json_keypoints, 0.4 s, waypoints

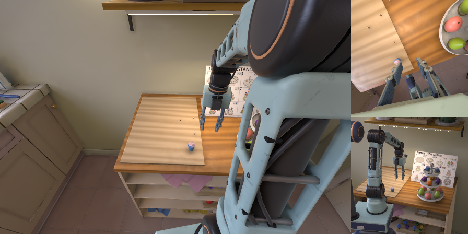R 417 -93 167, 0 -1 -100, -33 -94 1, 49. Base. Camera 2 122 620, 73 -11 -67, -15 -99 0
{"arm": {"points": [417.1, -92.5, 287.3, 428.6, -61.1, 167.1, 406.0, -125.9, 167.5]}, "base": [0.0, 0.0, 0.000]}

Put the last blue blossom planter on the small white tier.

{"arm": {"points": [422.2, -24.9, 203.6, 424.9, 9.0, 83.5, 420.2, -59.4, 83.6]}}
